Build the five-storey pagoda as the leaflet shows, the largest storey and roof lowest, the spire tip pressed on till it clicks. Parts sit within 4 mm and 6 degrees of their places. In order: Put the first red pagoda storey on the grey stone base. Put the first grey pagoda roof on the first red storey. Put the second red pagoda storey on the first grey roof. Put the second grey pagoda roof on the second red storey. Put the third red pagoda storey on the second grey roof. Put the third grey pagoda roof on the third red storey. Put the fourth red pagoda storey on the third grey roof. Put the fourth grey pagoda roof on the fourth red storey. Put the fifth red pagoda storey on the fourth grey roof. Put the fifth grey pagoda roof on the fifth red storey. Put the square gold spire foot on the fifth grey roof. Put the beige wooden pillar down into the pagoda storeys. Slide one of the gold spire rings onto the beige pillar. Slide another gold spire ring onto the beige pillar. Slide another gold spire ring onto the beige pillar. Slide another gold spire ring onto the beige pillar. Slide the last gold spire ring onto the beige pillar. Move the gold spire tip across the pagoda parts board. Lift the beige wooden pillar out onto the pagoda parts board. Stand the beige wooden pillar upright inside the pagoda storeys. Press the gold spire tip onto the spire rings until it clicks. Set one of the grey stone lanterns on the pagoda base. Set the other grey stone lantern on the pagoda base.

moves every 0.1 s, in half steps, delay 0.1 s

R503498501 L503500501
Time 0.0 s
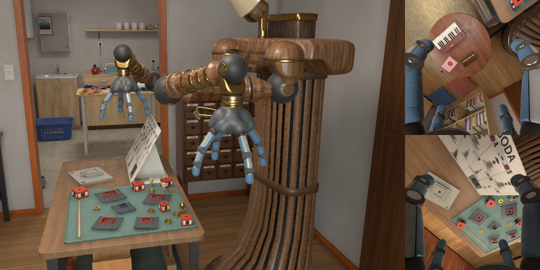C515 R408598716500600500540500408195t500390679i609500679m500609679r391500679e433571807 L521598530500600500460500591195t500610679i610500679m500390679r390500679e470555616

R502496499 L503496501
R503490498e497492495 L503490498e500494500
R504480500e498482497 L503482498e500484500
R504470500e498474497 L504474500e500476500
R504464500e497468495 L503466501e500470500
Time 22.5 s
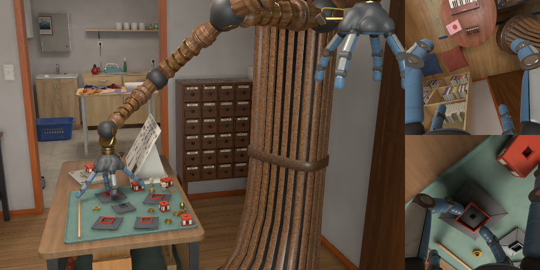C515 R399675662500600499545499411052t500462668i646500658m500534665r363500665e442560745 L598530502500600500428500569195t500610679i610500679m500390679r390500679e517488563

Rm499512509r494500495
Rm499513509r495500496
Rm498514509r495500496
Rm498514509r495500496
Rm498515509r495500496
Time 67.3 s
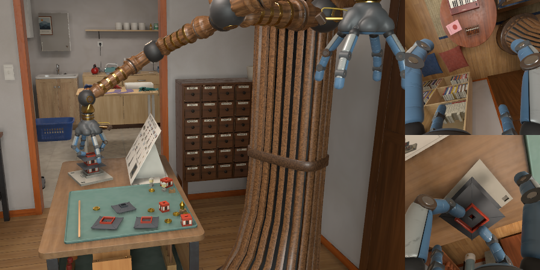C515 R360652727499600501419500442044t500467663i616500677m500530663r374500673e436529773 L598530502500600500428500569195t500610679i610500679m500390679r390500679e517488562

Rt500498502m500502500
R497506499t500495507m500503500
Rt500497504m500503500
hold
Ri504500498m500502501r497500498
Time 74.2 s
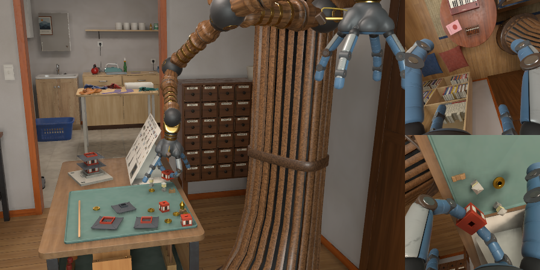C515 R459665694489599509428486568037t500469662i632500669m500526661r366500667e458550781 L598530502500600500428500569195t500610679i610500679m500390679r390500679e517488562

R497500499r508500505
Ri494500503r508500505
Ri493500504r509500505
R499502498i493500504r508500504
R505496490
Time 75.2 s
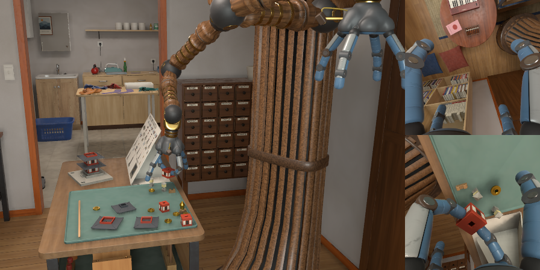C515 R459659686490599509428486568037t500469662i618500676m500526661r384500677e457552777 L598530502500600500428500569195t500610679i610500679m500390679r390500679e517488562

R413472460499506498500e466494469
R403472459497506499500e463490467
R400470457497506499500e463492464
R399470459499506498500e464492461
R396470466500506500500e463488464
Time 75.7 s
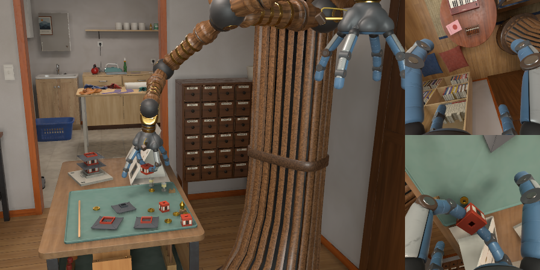C515 R435651675492599509432488572037t500469662i616500677m500526661r384500677e448551769 L598530502500600500428500569195t500610679i610500679m500390679r390500679e517488563

R394472474498506501500e466484469
R393474491498506501500e471478480
R392476509497506499500e476474492
R396482530497506499500e483472506
R400486548498506501500e489470516
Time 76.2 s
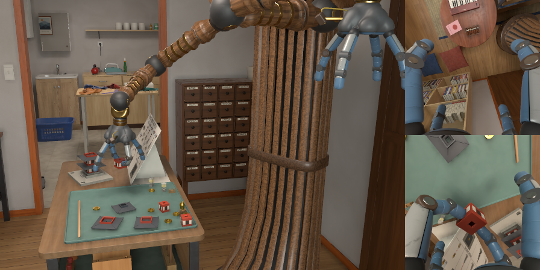C515 R406643672494599509436489576037t500469662i616500677m500526661r384500677e439546762 L598530502500600500428500569195t500610679i610500679m500390679r390500679e517488563

R408492565498504501500e499474524
R416494574498504501500e505476530
R426500582e510478534
R431502590500502500500e511478536
R436504594500504500500e512480535
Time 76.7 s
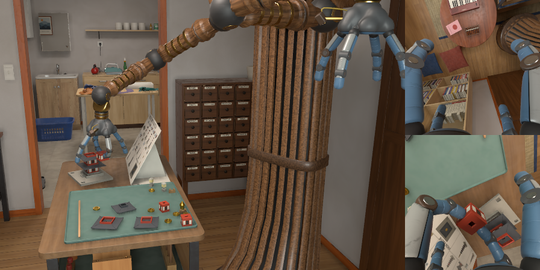C515 R383641692494600508439490579037t500469662i616500677m500526661r384500677e439539768 L598530502500600500428500569195t500610679i610500679m500390679r390500679e517488562

R438504593e513482532
R440504592500502500500m500490495e511486526
R442504588500502500500e508486521
R447506578e505488516
R454508566500502500500e504492510
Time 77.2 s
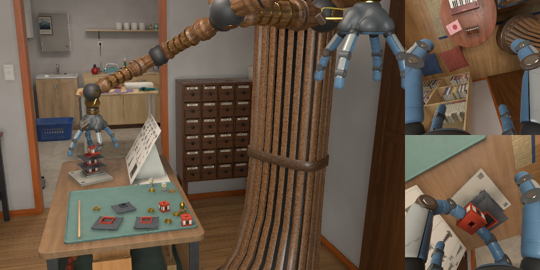C515 R367641717495600508441491580037t500469662i616500677m500526662r384500677e442534776 L598530502500600500428500569195t500610679i610500679m500390679r390500679e517488562

R463512554e503496505
R472514541501502502500e501500502
R482518523
R490518511
R495512503
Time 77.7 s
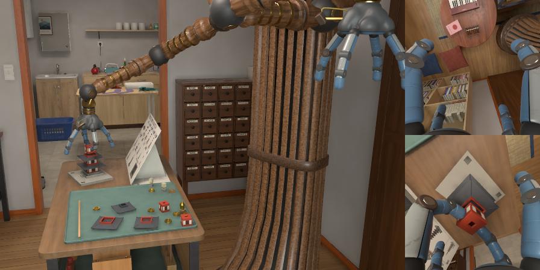C515 R360644728495600508442491581037t500469662i616500677m500526662r384500677e442534776 L598530502500600500428500569195t500610679i610500679m500390679r390500679e517488562

hold
hold
R498514501500502500500
R496522500
R496524500
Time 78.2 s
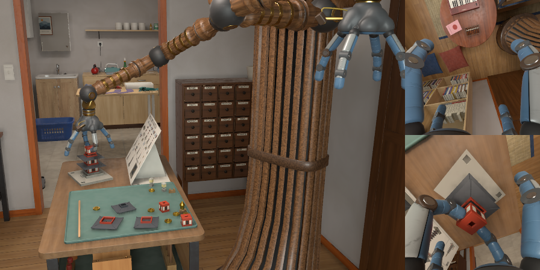C515 R360646728495600508443491581037t500469662i616500677m500526662r384500677e442535776 L598530502500600500428500569195t500610679i610500679m500390679r390500679e517488562

R497518499
R497512499
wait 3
Rt500505497m500495498
Rt500500501m500499500
Rt500499500m500501500
Rt500498500m500501500
Rt500498500m500502499
Rt500498500m500503499
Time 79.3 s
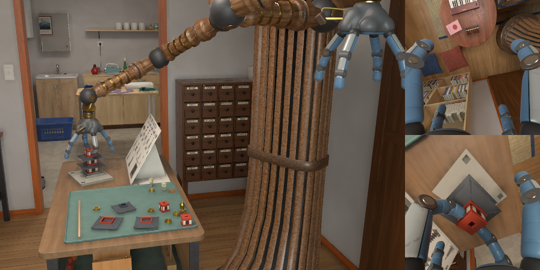C515 R360649728494600508443490581040t500468662i616500677m500528662r384500677e442537775 L598530502500600500428500569195t500610679i610500679m500390679r390500679e517488562

Rt500497503m500504500
Rt500499501i509500496m500505502r491500496
Ri517500491r483500491
Rt500501500i521500487m500503502r479500487
R497496499i518500487r482500487
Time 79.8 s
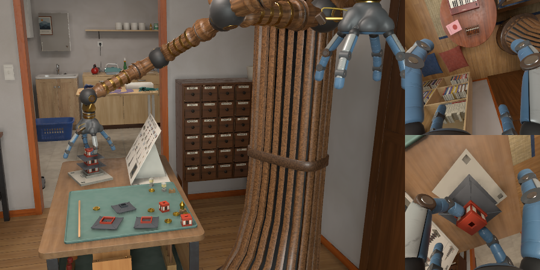C515 R360649728494600508443490581048t500465664i625500673m500533663r376500673e442537775 L598530502500600500428500569195t500610679i610500679m500390679r390500679e517488562

R497484499499500498500r488500490
R498470497i508500493r492500493e497478514
R501462490500498500500i505500496r495500496e495472515
R509468473500494500500
R518484449499490498500i501500499
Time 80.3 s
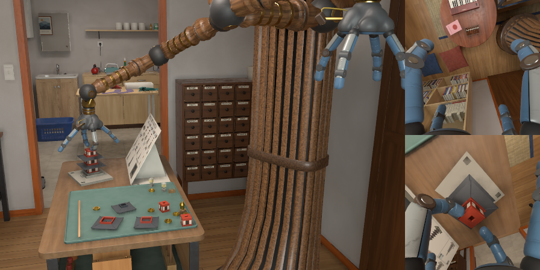C515 R360642727494600508442491581049t500466664i645500659m500534664r356500659e442533777 L598530502500600500428500569195t500610679i610500679m500390679r390500679e517488562

R524502429500486496500
R530514413500482496500i501500499e482508471
R534520403499480498500i504500496e479508466
R535522402499480498500i504500496e478512462
R537522401499480498500e480516456
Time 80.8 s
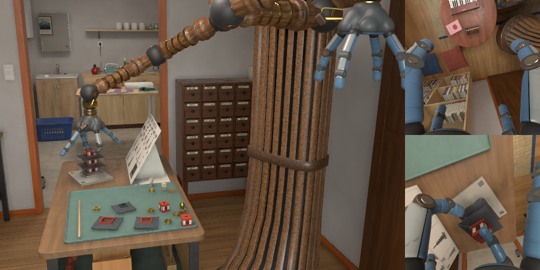C515 R368642707495600506431492572049t500466664i644500660m500534664r354500658e438534772 L598530502500600500428500569195t500610679i610500679m500390679r390500679e517488562

R537522401498480497500i504500496e480518453
R535522402498480497500e480516449
R535522402499480498500e479518444
R535522402499480498500e480516442
R537522401498480497500i504500496e481516439
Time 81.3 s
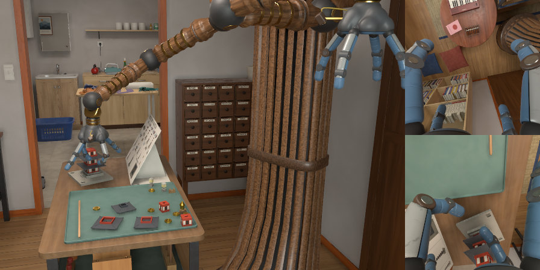C515 R378647679496600505418494557049t500466664i643500660m500534664r354500658e432539758 L598530502500600500428500569195t500610679i610500679m500390679r390500679e517488562

R535520402496480498500e481514436
R535520402497480499500e484514432
R537520404499480498500e486514429
R537520404499480498500e488516425
R537520404497480499500e490514424
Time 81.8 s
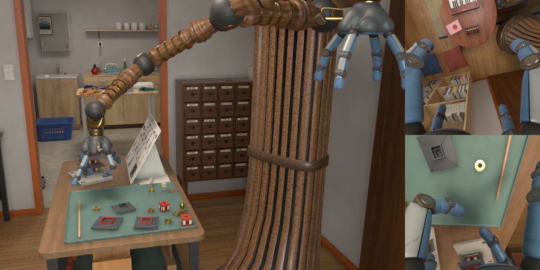C515 R389652652497600503409496541049t500466664i643500660m500534664r354500658e427543739 L598530502500600500428500569195t500610679i610500679m500390679r390500679e517488562

R537520404497480499500e492512420
R535520402497480499500e495512416
R535520402496480498500e498512414
R536520407498480497500e502510414
R535518409499480498500e507508413
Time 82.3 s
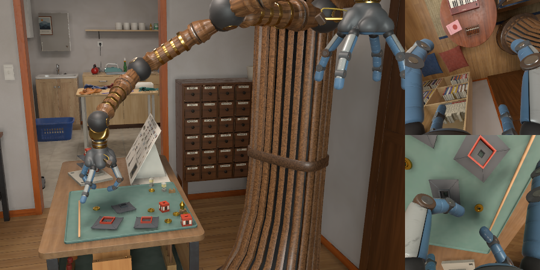C515 R400658625499600501403498522049t500466664i643500660m500534664r354500658e426547716 L598530502500600500428500569195t500610679i610500679m500390679r390500679e517488563

R532518416497482499500e510508418
R529516425497486499500e512506429
R524514440497488499500e512504440
R518514453498490501500
R510514468498492501500
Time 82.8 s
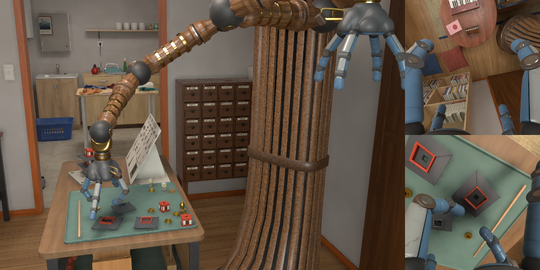C515 R409662602500600501400500507049t500466664i643500660m500534664r354500658e428549695 L598530502500600500428500569195t500610679i610500679m500390679r390500679e517488563

R505514482
R503510493
hold
hold
hold
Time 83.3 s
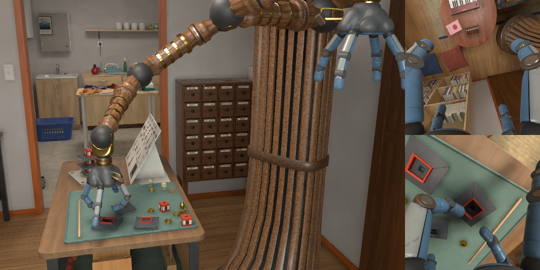C515 R410665597500600500400500503049t500466664i643500660m500534664r354500658e430550689 L598530502500600500428500569195t500610679i610500679m500390679r390500679e517488563

hold
hold
R501500502
R502498503
hold
hold
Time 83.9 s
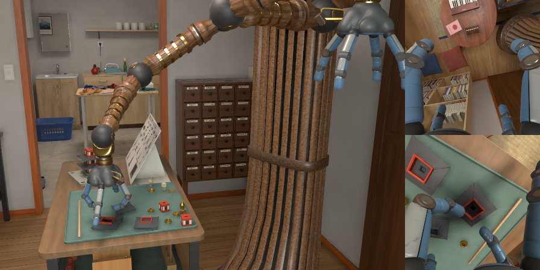C515 R411664597500600500400500503049t500466664i643500660m500534664r354500658e430550690 L598530502500600500428500569195t500610679i610500679m500390679r390500679e517488563

hold
R498518501
R498534501499498498500
R499544503
R497544502e515512479
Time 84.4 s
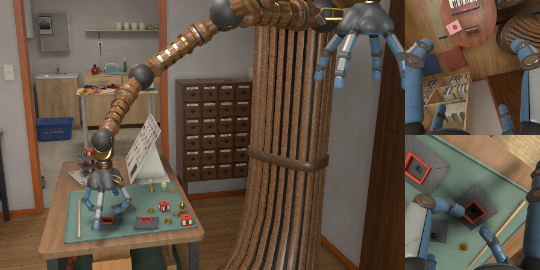C515 R411669597501600500400501502049t500466664i643500660m500534664r354500658e432551688 L598530502500600500428500569195t500610679i610500679m500390679r390500679e517488563

R498536501
R498524501
R499512503
hold
hold
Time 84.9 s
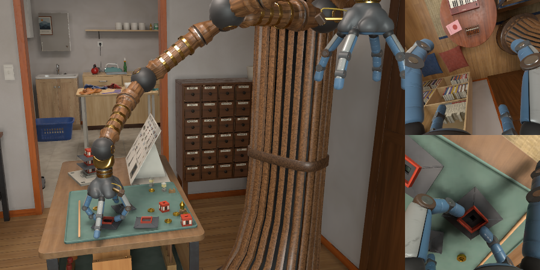C515 R411676597501600500400501502049t500466664i643500660m500534664r354500658e435554685 L598530502500600500428500569195t500610679i610500679m500390679r390500679e517488563

Rt500505498i503500498m500495499
hold
Rt500503499
Rm500495500
Rt500497501m500498499
Rt500500499i496500504m500495497r504500503
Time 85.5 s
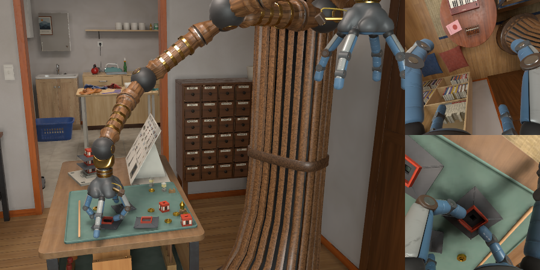C515 R411676597500600500400500502040t500469663i646500658m500529664r354500658e435554685 L598530502500600500428500569195t500610679i610500679m500390679r390500679e517488563

Ri492500506m500496497r508500506
Rt500503498i492500506m500494498r508500506
R498494501i493500505r506500505
R498480501t500504498i493500505m500494497r506500504
R498466501t500505498i493500505m499493497r508500505
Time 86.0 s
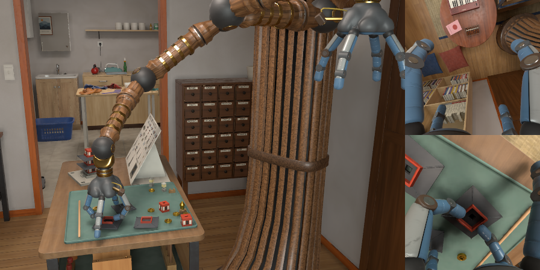C515 R411675597500600500400500502039t500468663i636500665m501527663r363500665e435554685 L598530502500600500428500569195t500610679i610500679m500390679r390500679e517488563

R499458503i492500505m499492496r508500505
R499460503t500506497i492500505m499491495r507500505
R499472503i492500505r507500504e486482504
R498484501i491500505r508500505
Ri491500504r509500504
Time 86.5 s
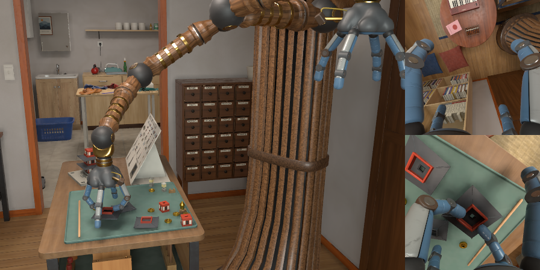C515 R411665597500600499400500502039t500469663i624500673m501527663r375500672e430550690 L598530502500600500428500569195t500610679i610500679m500390679r390500679e517488563

Ri493500503r508500504
hold
hold
R497494511
R492486524500498500500
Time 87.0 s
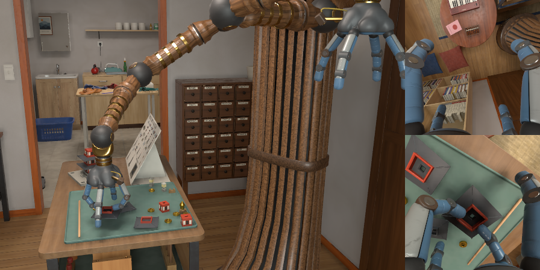C515 R410665598500600500400500502039t500469663i616500676m501527663r384500677e430549690 L598530502500600500428500569195t500610679i610500679m500390679r390500679e517488563

R483480544500494500500
R477476564500490500500
R469472583500488500500e476478579
R467470594500488500500e476472586
R466468597501486497500e481472587
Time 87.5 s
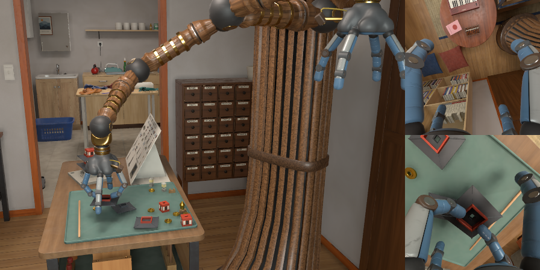C515 R404657616499600499400499493039t500469663i616500676m501527663r384500677e424545710 L598530502500600500428500569195t500610679i610500679m500390679r390500679e517488563

R463466596501486497500e488470586
R463468596502486499500e491468584
R462468597502486499500e493466580
R463470599502486499500e498466579
R462470597502486499500i499500501m498490495e501464577
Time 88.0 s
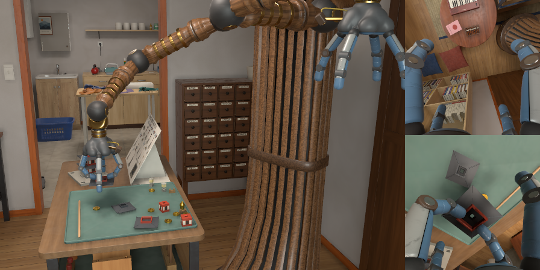C515 R395648640499600499402499481039t500469663i616500676m501527663r384500677e423538730 L598530502500600500428500569195t500610679i610500679m500390679r390500679e517488563

R462474597501486497500e504466573
R460476598501488497500e507466571
R460478598502488499500e509466567
R460482598502486499500e512466564
R460484598502486499500e516472559
